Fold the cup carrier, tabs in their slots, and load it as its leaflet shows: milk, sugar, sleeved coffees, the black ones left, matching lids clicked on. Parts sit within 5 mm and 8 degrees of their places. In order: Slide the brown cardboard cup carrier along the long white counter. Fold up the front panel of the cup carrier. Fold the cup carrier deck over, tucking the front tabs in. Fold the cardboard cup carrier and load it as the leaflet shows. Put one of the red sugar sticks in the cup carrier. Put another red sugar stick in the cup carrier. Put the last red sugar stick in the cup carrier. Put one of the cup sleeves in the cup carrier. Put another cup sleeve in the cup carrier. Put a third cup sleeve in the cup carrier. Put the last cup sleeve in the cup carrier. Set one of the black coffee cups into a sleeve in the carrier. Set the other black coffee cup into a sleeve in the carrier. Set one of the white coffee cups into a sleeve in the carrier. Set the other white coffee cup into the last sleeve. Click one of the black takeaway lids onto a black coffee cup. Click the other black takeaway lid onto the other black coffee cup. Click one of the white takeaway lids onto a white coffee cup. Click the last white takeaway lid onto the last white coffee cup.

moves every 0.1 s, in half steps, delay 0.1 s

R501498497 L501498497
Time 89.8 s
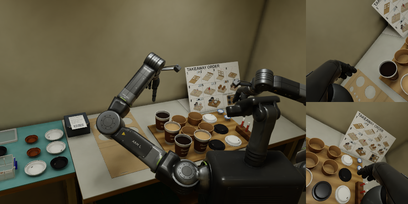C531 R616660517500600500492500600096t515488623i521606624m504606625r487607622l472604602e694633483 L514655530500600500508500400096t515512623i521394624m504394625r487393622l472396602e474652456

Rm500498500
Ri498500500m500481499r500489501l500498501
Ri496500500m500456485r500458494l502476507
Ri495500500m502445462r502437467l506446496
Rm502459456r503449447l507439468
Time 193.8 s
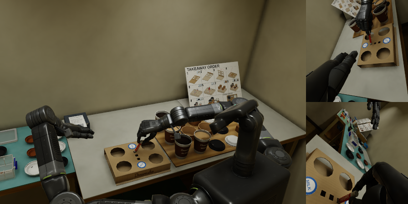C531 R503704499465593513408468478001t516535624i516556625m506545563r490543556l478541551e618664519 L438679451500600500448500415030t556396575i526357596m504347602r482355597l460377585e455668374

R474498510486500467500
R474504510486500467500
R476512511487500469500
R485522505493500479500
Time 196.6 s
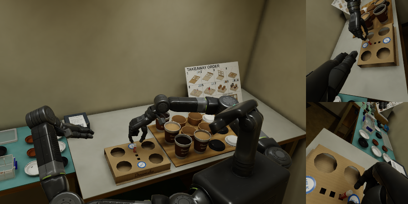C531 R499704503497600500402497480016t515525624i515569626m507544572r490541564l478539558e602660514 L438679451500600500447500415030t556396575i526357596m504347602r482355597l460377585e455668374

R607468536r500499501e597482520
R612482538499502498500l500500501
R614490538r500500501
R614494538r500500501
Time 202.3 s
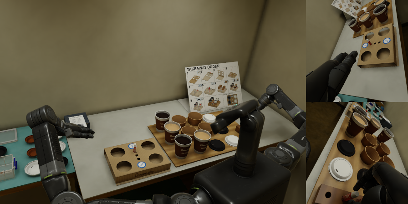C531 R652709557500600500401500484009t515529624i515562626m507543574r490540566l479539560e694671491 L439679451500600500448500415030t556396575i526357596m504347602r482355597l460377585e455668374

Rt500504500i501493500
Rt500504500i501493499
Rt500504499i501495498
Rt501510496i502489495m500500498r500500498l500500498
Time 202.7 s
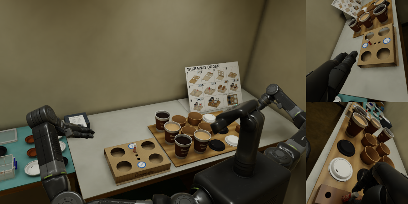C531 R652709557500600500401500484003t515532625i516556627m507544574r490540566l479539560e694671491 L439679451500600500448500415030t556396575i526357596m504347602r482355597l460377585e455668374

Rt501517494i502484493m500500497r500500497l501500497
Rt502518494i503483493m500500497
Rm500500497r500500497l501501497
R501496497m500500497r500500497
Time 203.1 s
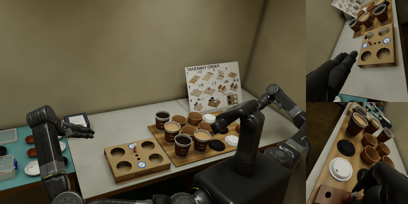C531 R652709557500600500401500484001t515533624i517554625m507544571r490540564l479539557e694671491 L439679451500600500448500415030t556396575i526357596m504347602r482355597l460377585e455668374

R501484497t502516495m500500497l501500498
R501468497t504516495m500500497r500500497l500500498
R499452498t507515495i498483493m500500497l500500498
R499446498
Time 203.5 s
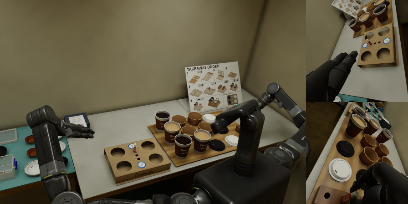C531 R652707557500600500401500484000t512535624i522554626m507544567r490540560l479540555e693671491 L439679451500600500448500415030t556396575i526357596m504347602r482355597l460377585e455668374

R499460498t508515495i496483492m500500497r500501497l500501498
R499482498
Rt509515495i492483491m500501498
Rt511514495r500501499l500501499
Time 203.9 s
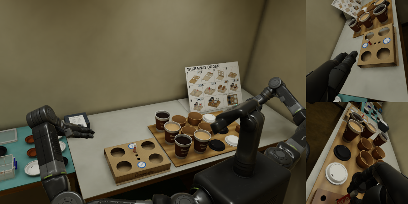C531 R652699557500600500401500484000t512536623i528550625m507544564r490541557l479541552e692670493 L438679451500600500448500415030t556396575i526357596m504347602r482355597l460377585e455668374

hold
R499488498t508507498i495491496m500501499r499501499l500501499
R499470498r499501499
R494448496t503511497i499491496
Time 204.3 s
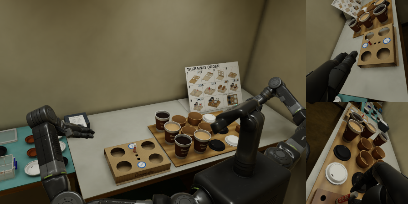C531 R652699557500600500401500484002t517532624i519554626m507545563r490542556l478542551e692670493 L439679451500600500448500415030t556396575i526357596m504347602r482355597l460377585e455668374

R484428491t500511497i501491497r500501500e490482512
R466416483501500502500e489478510 Le500502500
R446418473503498503500
R426434465502498506500i502488496
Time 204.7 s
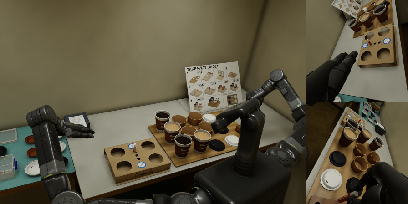C531 R648686556499600500401499484002t519533624i516555626m507545562r490543556l478542551e690667495 L439678451500600500448500415030t556396575i526357596m504347602r482355597l460377585e456667374

R408454459503498508500t499510497
R401476455503500508500t499512496i502487495
R398492452503500508500t499514496i503485494
R398498452503500508500t500515495i503484493
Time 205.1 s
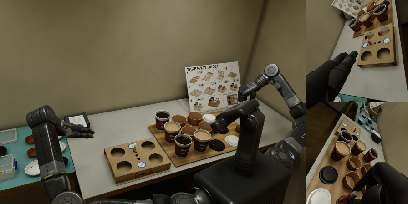C531 R631676548495600502402496483002t518533624i516555626m507545562r490543556l478542551e689665496 L438679451500600500448500415030t556396575i526357596m504347602r482355597l460377585e455668374

R398502452503500508500t499516495i503483493
R398502454503500508500e489492510 Le500502500
R396502453503498508500
R396500453501498508500
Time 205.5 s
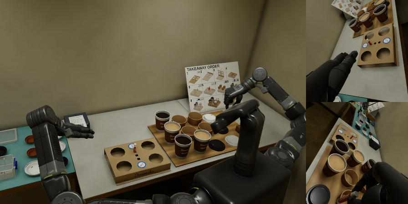C531 R610677539491600504402492483002t518533624i516555626m507545562r490543556l478542551e687665498 L438679451500600500448500415030t556396575i526357596m504347602r482355597l460377585e455668374

R396502453502498510500
R396502455503500509500
R398502454503500508500e462486529
R398500454503500508500e456482531
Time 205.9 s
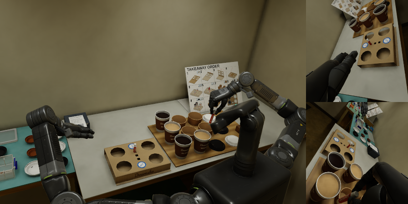C531 R588677530486599506403487482002t517533624i516555626m507545562r490543556l478542551e681663503 L438679451500600500448500415030t556396575i526357596m504347602r482355597l460377585e455668374

R398500452503500509500e450480531
R398504452503500508500e443484531
R398500454503498508500e437482531
R400500453505498509500e430480530
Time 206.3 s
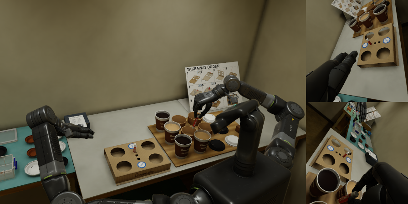C531 R567678520482598507403483481002t517533624i516555626m507545562r490543556l478542551e670660509 L438679451500600500447500415030t556396575i526357596m504347602r482355597l460377585e455668374

R400500453505500509500e427478527
R400502453503500508500t499516494e422480526
R398500454503500508500e415480522
R399502456503500508500e412480517
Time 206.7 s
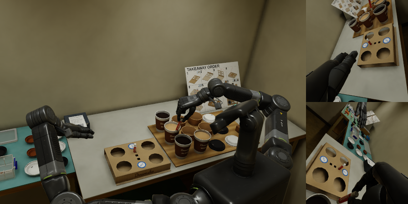C531 R546678511477597509404479480002t517533624i516555626m507545562r490543556l478542551e655655515 L438679451500600500447500415030t556396575i526357596m504347602r482355597l460377585e455668374

R399502456503500509500e409480512
R401506455503500509500e407484508
R401514455503498509500e407492502
R408532459503498508500e408500499
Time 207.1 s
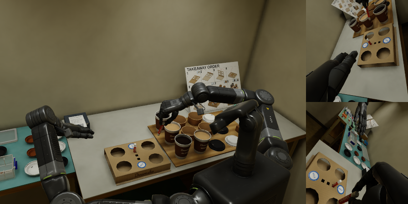C531 R525679502472595511405475479002t516534624i516555626m507545562r490543556l478542551e636651517 L438679451500600500447500415030t556396575i526357596m504347602r482355597l460377585e455668374

R419554465503500508500
R437572474503500508500
R462578482503500508500
R482572492502500506500
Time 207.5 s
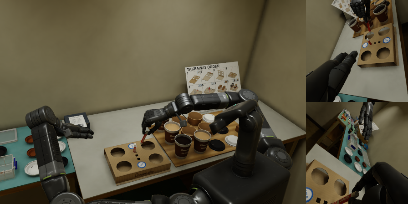C531 R507689494468594512407471478002t516534624i516555626m507545562r490543556l478542551e620653517 L438679451500600500448500415030t556396575i526357596m504347602r482355597l460377585e455668374

R494558496
R500536500503500503500
R502516499e498506501
hold
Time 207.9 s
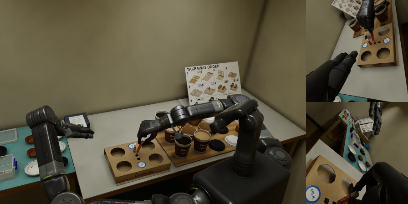C531 R504701493466593513408469477002t516534624i516555626m507545562r490543556l478542551e617661518 L438679451500600500447500415030t556396575i526357596m504347602r482355597l460377585e455668374

hold
hold
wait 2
R505496502
hold
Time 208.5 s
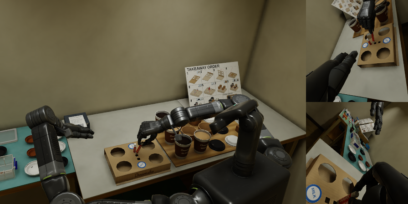C531 R504702493465593514408469477002t516534624i516555626m507545562r490543556l478542551e617660518 L438679451500600500448500415030t556396575i526357596m504347602r482355597l460377585e455668374

hold
R504498499
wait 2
R508502499498498507500
R510508498497496514500
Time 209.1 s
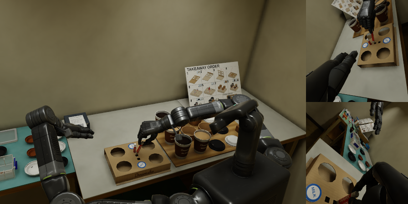C531 R504702493465593514408469477001t516534624i516555626m507545562r490543556l478542551e618660518 L438679451500600500448500415030t556396575i526357596m504347602r482355597l460377585e455668374

R510508498
R506506498498498505500
R505502496
R508502497
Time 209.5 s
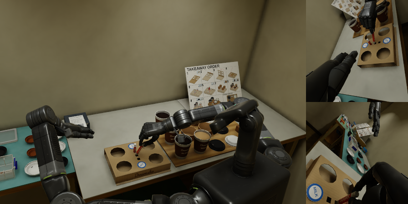C531 R505704493459590511411462476002t516534624i516555626m507545562r490543556l478542551e621664519 L438679451500600500447500415030t556396575i526357596m504347602r482355597l460377585e455668374

R509500497
R509500497
R509500497
R506500500499500498500
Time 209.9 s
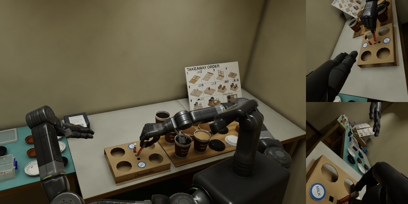C531 R506704492459590511411462476002t516534624i516555626m507545562r490543556l478542551e622665519 L438679451500600500448500415030t556396575i526357596m504347602r482355597l460377585e455668374

R495498504495500487500
R482496509490502474500
R474496510488502466500
R472500510488500466500
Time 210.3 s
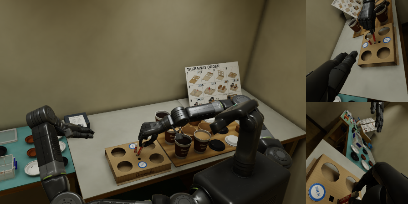C531 R505704493470595508406472478002t515534624i516555626m507545562r490543556l478542551e618661518 L438679451500600500448500415030t556396575i526357596m504347602r482355597l460377585e455668374

R472504510486500467500
R476510509487500471500e437494480
R487520505493500481500e457502486
R496526501
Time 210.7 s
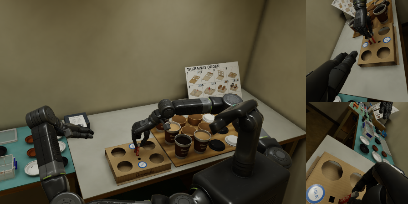C531 R499706495492600499403492479002t515534624i516555626m507545562r490543556l478542551e605658515 L438679451500600500447500415030t556396575i526357596m504347602r482355597l460377585e455668374

R502530499
R503524501
R503514501
hold
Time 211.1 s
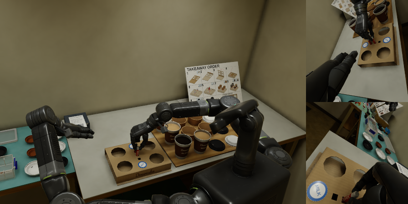C531 R499712495493600499402493479002t515534624i516555626m507545562r490543556l478542551e603661514 L438679451500600500448500415030t556396575i526357596m504347602r482355597l460377585e455668374

hold
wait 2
Rt500512496i502487495
Rt500504499i501495499
Rt500499500i500501500
